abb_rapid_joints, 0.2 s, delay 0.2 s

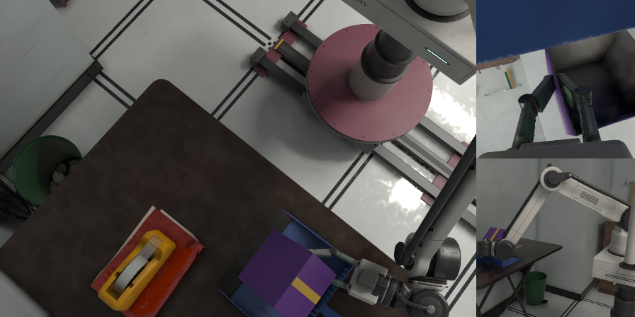R joints -32 67 148 -78 106 -83, 713 154 867, 27 -94 -21, 96 26 6, 3. Torso joints 323. Camera 805 35 1877, -16 -14 -98, -64 77 -1
MoveAbsJ [-32.2,67.2,148.4,-77.5,106.1,-83.1], vmax, fine, tool0;
g_MoveTo 2.9;
Set_torso [322.6];

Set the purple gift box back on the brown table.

MoveAbsJ [-29.7,59.4,146.5,-63.6,102.0,-77.1], vmax, fine, tool0;
g_MoveTo 0.0;
